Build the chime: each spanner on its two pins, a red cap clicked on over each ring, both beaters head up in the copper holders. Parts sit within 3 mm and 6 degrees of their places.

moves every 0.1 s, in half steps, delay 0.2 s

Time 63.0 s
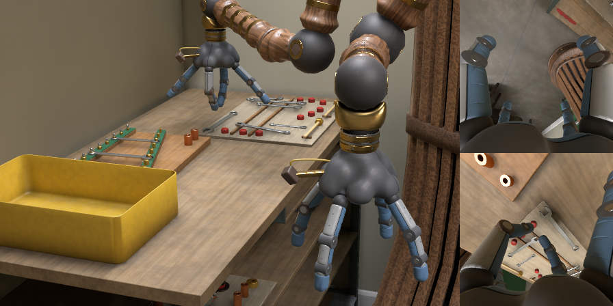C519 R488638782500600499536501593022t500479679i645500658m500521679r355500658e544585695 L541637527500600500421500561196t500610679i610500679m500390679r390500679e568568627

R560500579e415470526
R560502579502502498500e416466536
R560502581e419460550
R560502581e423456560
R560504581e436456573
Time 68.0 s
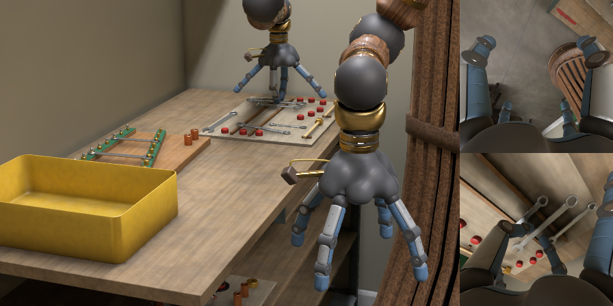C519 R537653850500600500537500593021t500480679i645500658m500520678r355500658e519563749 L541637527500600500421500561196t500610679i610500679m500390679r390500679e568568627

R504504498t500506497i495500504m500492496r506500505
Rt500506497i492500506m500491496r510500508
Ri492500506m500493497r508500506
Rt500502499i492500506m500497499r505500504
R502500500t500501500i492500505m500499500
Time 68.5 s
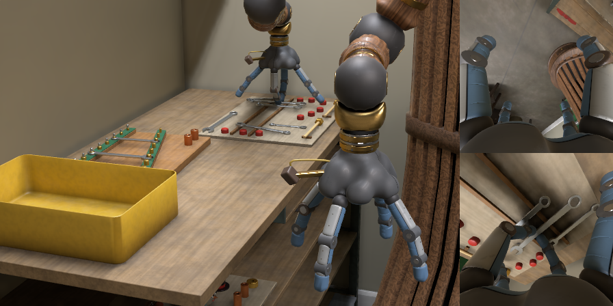C519 R537655850500600500536500593007t500486676i638500664m500513675r366500667e520564749 L541637527500600500421500561196t500610679i610500679m500390679r390500679e568568627

Rt500500501i493500505m500500501r495500496
R502502500t500501500i498500501m500499500r493500495
Rt500503499i503500499m500497499
R504502500t500504498m500495497r498500498
Rt500505498m500494497r498500499
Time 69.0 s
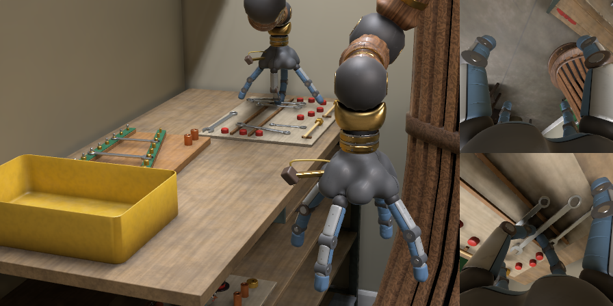C519 R537655850500600500536500593009t500486677i630500670m500514676r364500666e520564749 L541637527500600500421500561196t500610679i610500679m500390679r390500679e568568627

Rt500505497i500500499m500493496r499500499
Rt500506497i501500499m500492496r503500502
R500498498i499500500m500491495
R500478496t500507496i497500502m500490494r504500503
R497456490t500508496m500489494r504500503
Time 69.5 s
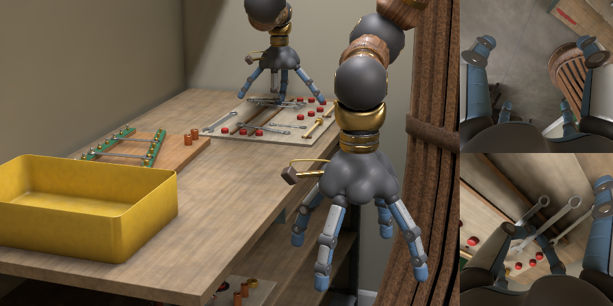C519 R537655850500600500536500593007t500487677i633500668m500513676r364500666e520564750 L541637527500600500421500561196t500610679i610500679m500390679r390500679e568568627

R478452467t500503498i497500502m500495497
R457462440498498500500t500502499m500496498r502500501e469514440
R448472425t500494504i516500488m500509506r486500489
R465484450t500497504m500506506r485500488
R489496481
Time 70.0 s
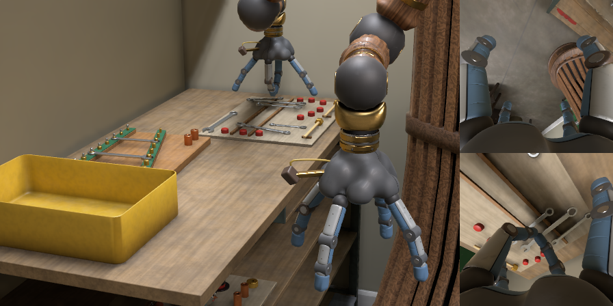C519 R532646843500600501536499593000t500491674i629500670m500507673r369500669e516566741 L541637528500600500421500561196t500610679i610500679m500390679r390500679e568568627

R502502498498500502500t500503501m500499502
Rt500504501m500496501
Rt500504500m500495500
Rt500504500m500494500
R502498498t500503498m500494497
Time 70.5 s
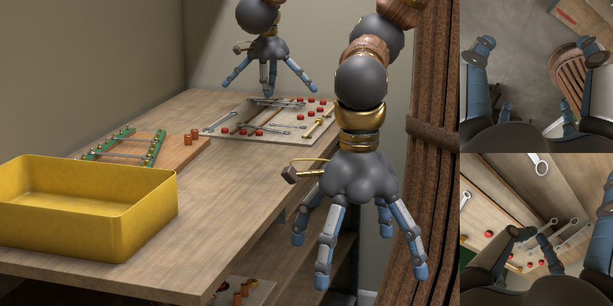C519 R527645837500600500536500593002t500490679i646500658m500512679r354500658e514568734 L541636528500600500421500561196t500610679i610500679m500390679r390500679e568568627

R508500506t500501498m500498497
R515504517t500494499m500505498
R521506523t500487501m500511500
R523506523t500488501m500511501
R521504523
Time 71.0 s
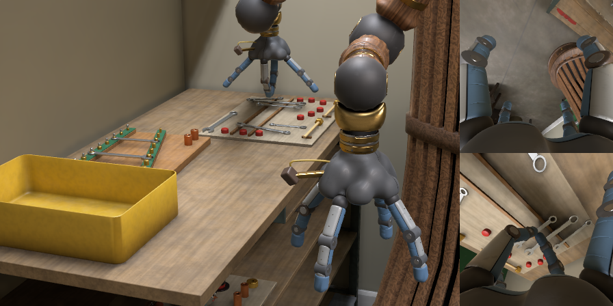C519 R529645840500600500536500593002t500489678i646500658m500511677r354500657e514567736 L541637527500600500421500561196t500610679i610500679m500390679r390500679e568568627

R519504523m500504501
R519504523
R521504523
R521504521
R517504517
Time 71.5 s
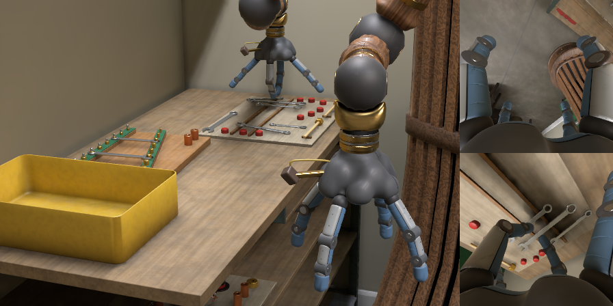C519 R534647847500600500535500593022t500479679i646500658m500520679r354500657e517565744 L541637527500600500421500561196t500610679i610500679m500390679r390500679e568568627

R509502511
hold
hold
hold
hold
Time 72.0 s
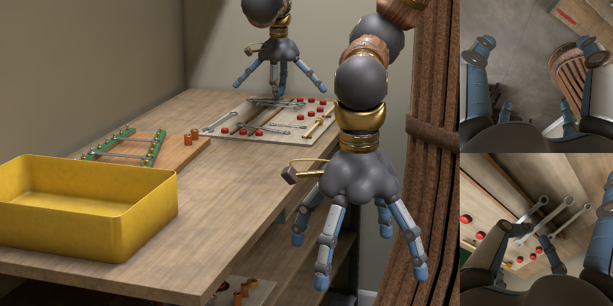C519 R537648850500600500535500594022t500479679i646500658m500520679r354500657e518564748 L541637528500600500421500561196t500610679i610500679m500390679r390500679e568568627

hold
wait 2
R504514500t500501499m500498499
R506530500500502500500t500505498i497500502m500493497r503500503
R504530500t500501500i500500499m500498499r500500501
R502520500t500503498i498500502m500495497r503500503
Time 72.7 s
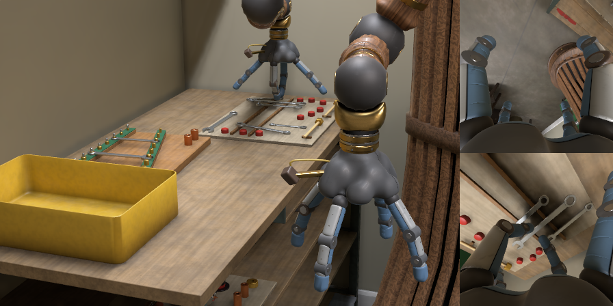C519 R537651850500600500536500593020t500480678i646500658m500520678r354500657e519564749 L541637527500600500421500561196t500610679i610500679m500390679r390500679e568568627

R504510498t500506497i495500505m500491495r505500504
Rt500499501i501500499m500501501r499500499
R502498498t500501500i499500500m500499500r499500499
Rt500504498i497500502m500495497r504500503
Rt500507497i496500503m500490495r508500506
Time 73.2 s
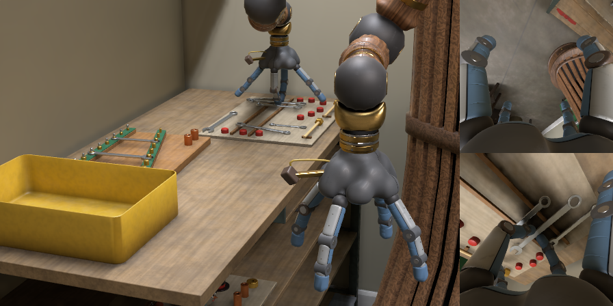C519 R537655850500600500536500593011t500483677i642500661m500514676r357500660e520564749 L541637527500600500421500561196t500610679i610500679m500390679r390500679e568568627

R502500500t500512493i497500502m500483489r508500506
R502502500t500515490i498500502m500478485r508500506
Rt500515490i498500501r508500505
Rt500515491i499500500r508500505
Rt500511494i499500501m500488494r508500505
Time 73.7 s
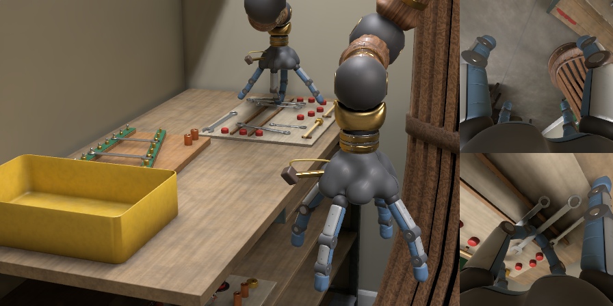C519 R537655850500600500536500593004t500486675i631500669m500510674r366500667e520564750 L541637527500600500421500561196t500610679i610500679m500390679r390500679e568568627

Rt500505498i496500503m500488493r508500505
Rt500505497m500487492r507500504
R502502498t500506496i500500499m500486491r504500502
R502482496t500507496i503500498m500485490r502500501
R497460490t500508495i502500498m500485489r502500501
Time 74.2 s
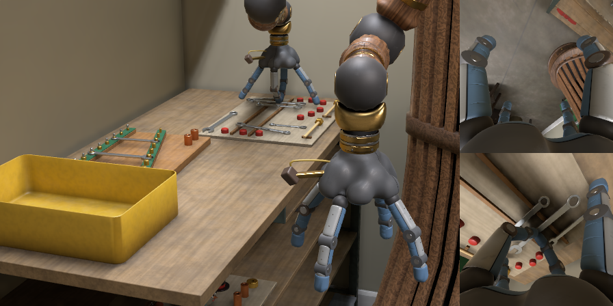C519 R537654850500600500536500593000t500491673i627500672m500508673r378500674e520564750 L541637527500600500421500561196t500610679i610500679m500390679r390500679e568568627

R478452467i497500502m500485489r503500501e474506461
R459460440t500510493i497500502m500484488e469514436
R446470421t500511493i495500503r503500501e474522419
R438476415i497500501e481524413
R436480413498498500500i498500501r502500501e487522413
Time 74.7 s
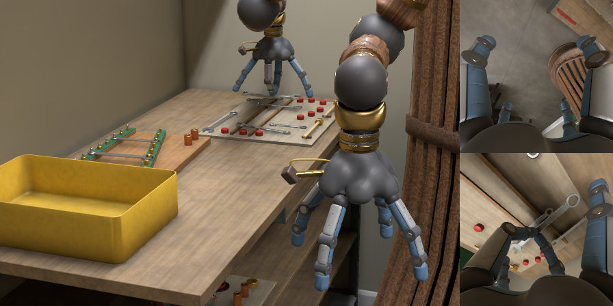C519 R530645841500600501536499593000t500490674i627500672m500506672r382500676e516566740 L541637527500600500421500561196t500610679i610500679m500390679r390500679e568568627

R436480413i497500501e491518413
R436480413i495500502e492514415
R435482412i496500502e494510420
R437482411i495500502e494506422
R435484410e494500422
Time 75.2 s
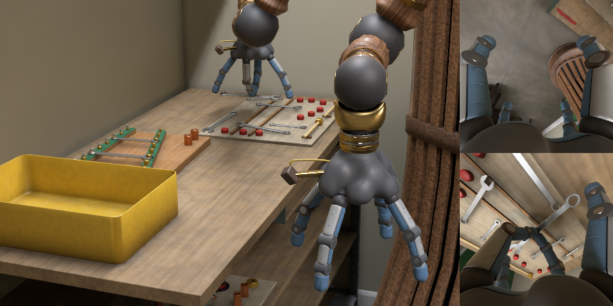C519 R512640817500600501536499593000t500490674i620500675m500506673r384500677e513573715 L541637527500600500421500561196t500610679i610500679m500390679r390500679e568568627

R435486410e494498424
R435488410498498500500e492494425
R435492410
R435494410
R435494410
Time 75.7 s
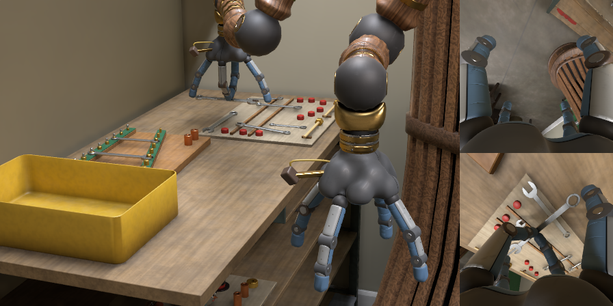C519 R494636793500600502535499594000t500490674i617500677m500506673r384500677e513573692 L541637527500600500421500561196t500610679i610500679m500390679r390500679e568568627

R435496408
R435498410
R435498412
R437498411
R437500411498498502500
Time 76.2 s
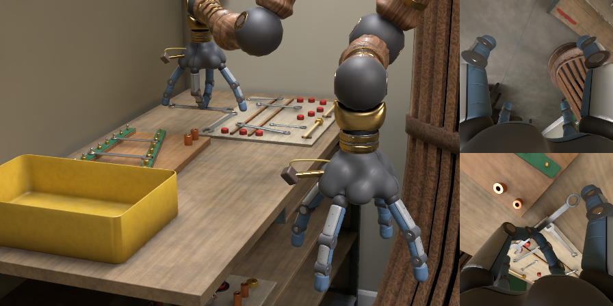C519 R475636769500600501535499594000t500490674i617500677m500506673r384500677e512570672 L541637527500600500421500561196t500610679i610500679m500390679r390500679e568568627

R436502413
R436502413
R436502413
R437502411e492470454
R435504410500498500500
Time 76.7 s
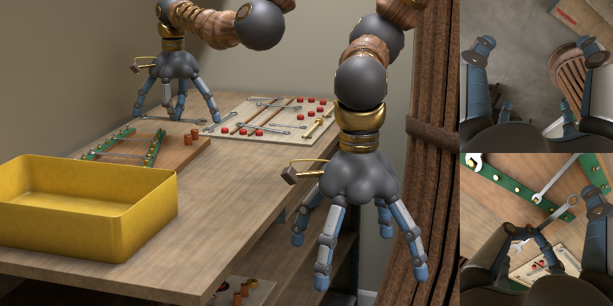C519 R457637744500600500534500594000t500490674i617500677m500506672r384500677e512563656 L541637527500600500421500561196t500610679i610500679m500390679r390500679e569568628

R435504410
R436504413
R438504413
R440506417
R442506421
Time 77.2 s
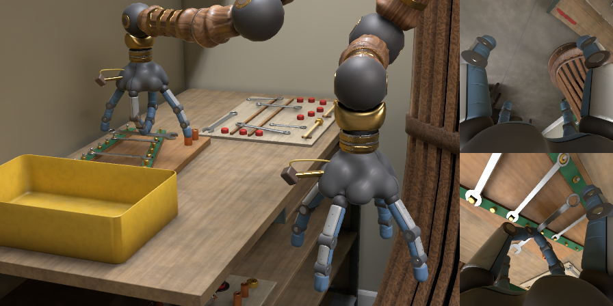C519 R438639719500600500533500594000t500490674i617500677m500506672r384500677e510556645 L541637527500600500421500561196t500610679i610500679m500390679r390500679e569568628

R451508433
R465512448
R480514467
R491514483
R500508496498498502500
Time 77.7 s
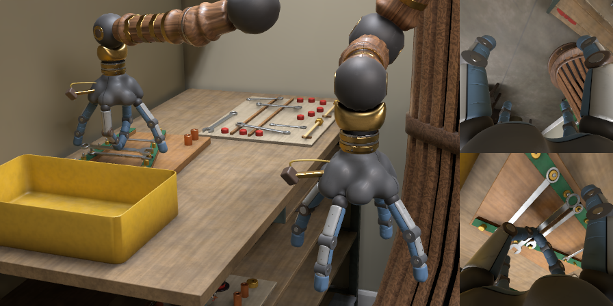C519 R425643701500600501533499594000t500490674i617500677m500506672r384500677e508552641 L541637527500600500421500561196t500610679i610500679m500390679r390500679e569568628

R502500500
R502496500500500502500
hold
hold
hold
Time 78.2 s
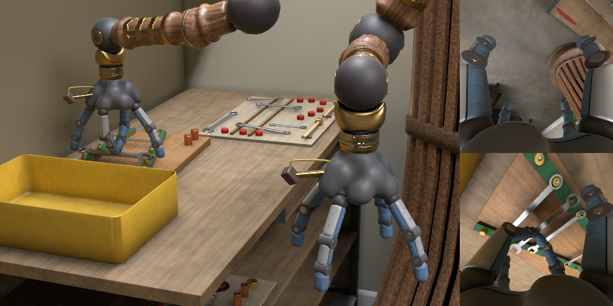C519 R424644700499600500533500594000t500490674i617500677m500506672r384500677e508552642 L541637527500600500421500561196t500610679i610500679m500390679r390500679e569568628

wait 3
R504504504498500498500e488494505
R506510508496500498500
R504514506
R504514502
R502512500
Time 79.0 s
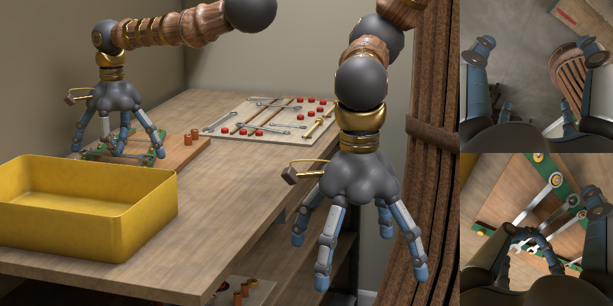C519 R424646701500600498533501594000t500490674i617500677m500506672r384500677e507551643 L541637527500600500421500561196t500610679i610500679m500390679r390500679e569568628

R502510500i499500501
R504506500
hold
Ri499500500
hold
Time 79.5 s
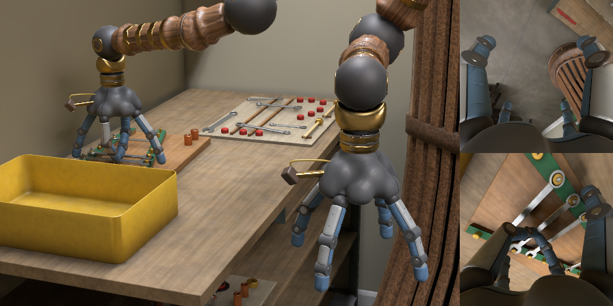C519 R424649701500600498533502594000t500490674i616500677m500506673r384500677e507553644 L541637527500600500421500561196t500610679i610500679m500390679r390500679e569568628

R504496500
R504476502
R507456510
R526456535t500511492
R543468562
R554480581e495510522
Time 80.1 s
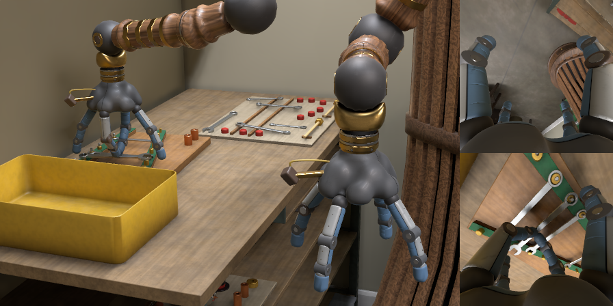C519 R425645702500600498533502594000t500490674i615500677m500506672r384500677e507552643 L541637527500600500421500561196t500610679i610500679m500390679r390500679e569568628

R558488587
R559492589500500498500
R557490589
R559488589500502498500
R559490589500502498500
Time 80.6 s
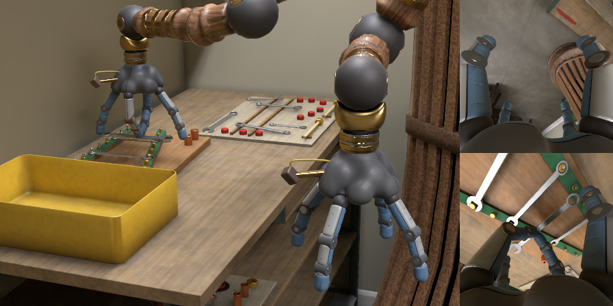C519 R438640724500600498533502595000t500490674i615500677m500506672r384500677e507556648 L541637527500600500421500561196t500610679i610500679m500390679r390500679e569568628

R560490587
R559492589500500498500
R559492589e487514551
R559492589
R560494587
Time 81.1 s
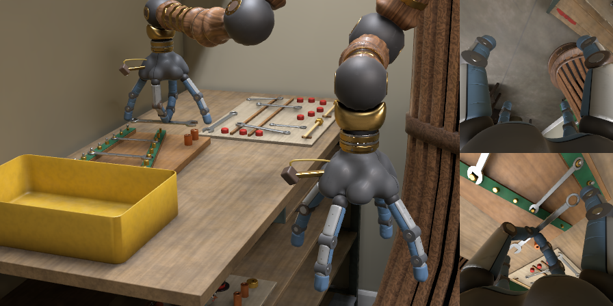C519 R454638749502600498533502594000t500490674i615500677m500506672r384500677e506561661 L541637527500600500421500561196t500610679i610500679m500390679r390500679e569568628

R560496587502500498500
R560496587
R559496589
R559496589500502500500
R560496587
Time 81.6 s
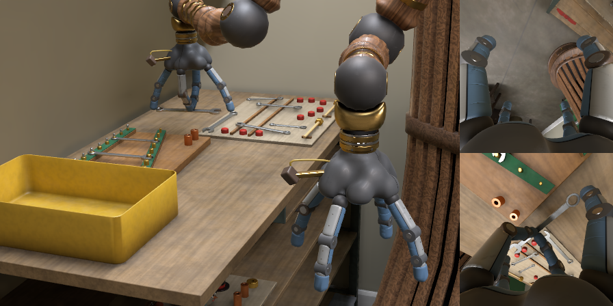C519 R470637774503600498533501594000t500490674i615500677m500506672r384500677e504566678 L541637527500600500421500561196t500610679i610500679m500390679r390500679e568568627

R560498587e492502570
R559498589502500498500e492498572
R559498589e496496576
R560500587e500496576
R558502587e500492578
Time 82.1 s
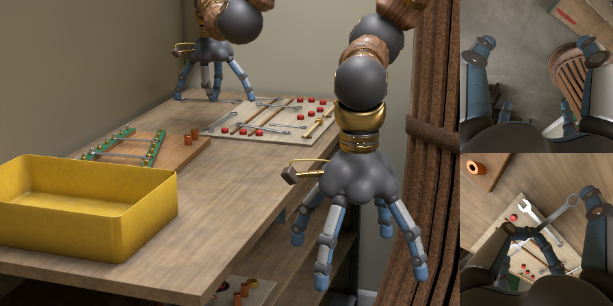C519 R486637799504600497534501594000t500490674i615500677m500506672r384500677e502567698 L541637527500600500421500561196t500610679i610500679m500390679r390500679e568568627

R558504587e502488580
R559504589e504486582
R560504587
R558504587502502498500
R557506589
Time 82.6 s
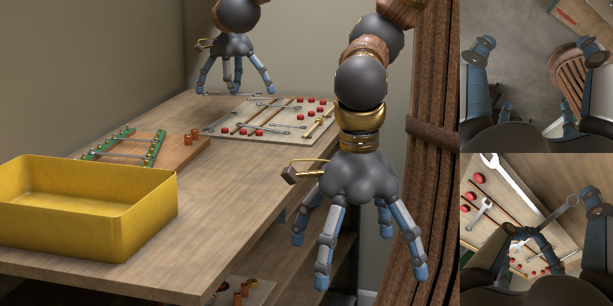C519 R502639824505600497534501594000t500490674i615500677m500506672r384500677e502564722 L541637527500600501421500561196t500610679i610500679m500390679r390500679e568568627

R557506589
R558506587
R554506583
R550506579
R541508566
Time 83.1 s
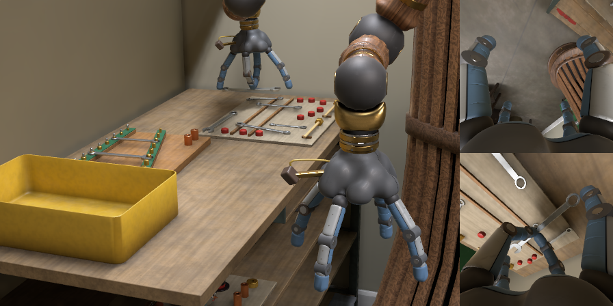C519 R518641848506600496535501594000t500490674i615500677m500506672r384500677e508558748 L541637528500600500421500561196t500610679i610500679m500390679r390500679e568568627

R531512550504500498500
R519514529
R507512512502500500500
R502506504
hold
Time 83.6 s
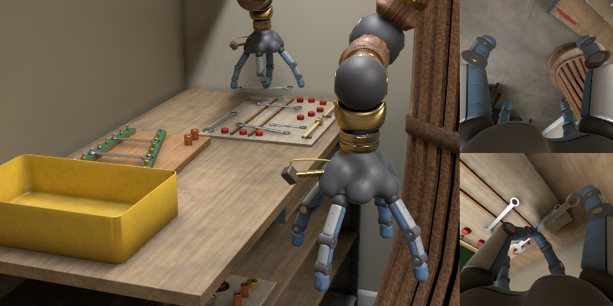C519 R528645865507600497535500594000t500490674i615500677m500506672r384500677e517551765 L541636528500600500421500561196t500610679i610500679m500390679r390500679e568568627

hold
hold
hold
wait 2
R504512498500500498500
R506526498498500496500
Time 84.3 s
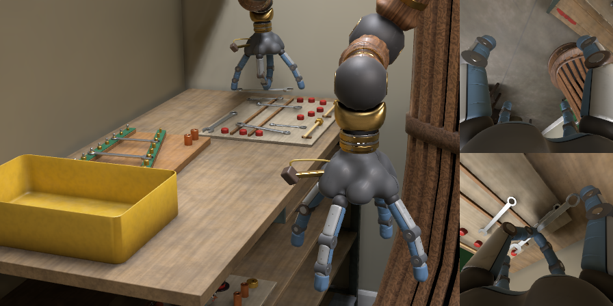C519 R528646865507600498535500594000t500490674i615500677m500506672r384500677e518551766 L541637527500600500421500561196t500610679i610500679m500390679r390500679e568568627

R506530498
R504526500498500498500
R504520498
R502510498
R502512496
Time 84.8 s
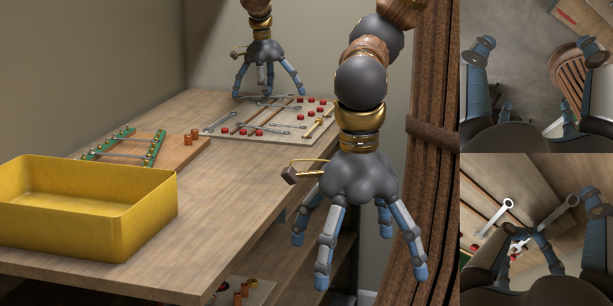C519 R529653865509599496535500594000t500490674i615500677m500506672r384500677e521551769 L541637528500600500421500561196t500610679i610500679m500390679r390500679e568568627

hold
hold
R502486496e486498493
R502464496e475498485
R502458498502498500500e479498487
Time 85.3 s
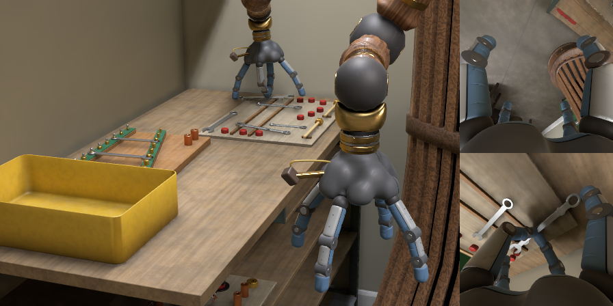C519 R529653865510599496535500594000t500490674i615500677m500506672r384500677e522550770 L541637527500600501421500561196t500610679i610500679m500390679r390500679e568568627

R504468494
hold
hold
R502498500
hold
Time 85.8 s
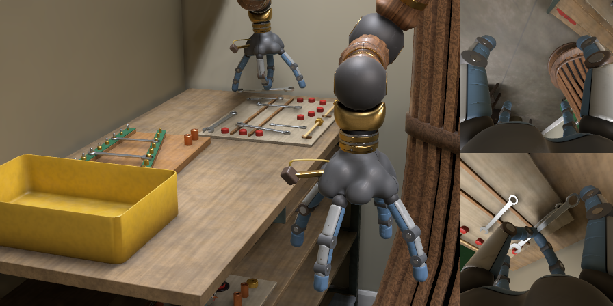C519 R529646865509600497534500594000t500490674i615500677m500506672r384500677e517550766 L541637527500600500421500561196t500610679i610500679m500390679r390500679e568568627

hold
hold
hold
hold
R493486482
R478476461
